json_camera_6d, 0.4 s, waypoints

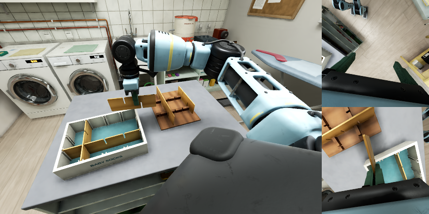R -104 -22 518, 3 76 65, 12 64 -76, 3. L -434 266 -36, 0 76 65, -69 47 -55, 110. Base. Head -46 41. Camera 469, 0 -76 -65
{"right": {"position": [-0.104, -0.022, 0.518], "rotation": [0.992, -0.106, 0.070, 0.122, 0.644, -0.755], "gripper": 0.003}, "left": {"position": [-0.434, 0.266, -0.036], "rotation": [0.721, 0.454, -0.524, -0.693, 0.471, -0.545], "gripper": 0.110}, "base": [0.000, 0.000, 0.000], "head": [-0.805, 0.713]}

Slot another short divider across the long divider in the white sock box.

{"right": {"position": [-0.144, 0.002, 0.489], "rotation": [0.945, 0.186, -0.269, -0.326, 0.614, -0.719], "gripper": 0.000}, "left": {"position": [-0.433, 0.266, -0.036], "rotation": [0.721, 0.454, -0.524, -0.693, 0.471, -0.545], "gripper": 0.110}, "base": [0.000, 0.000, 0.000], "head": [-0.805, 0.713]}
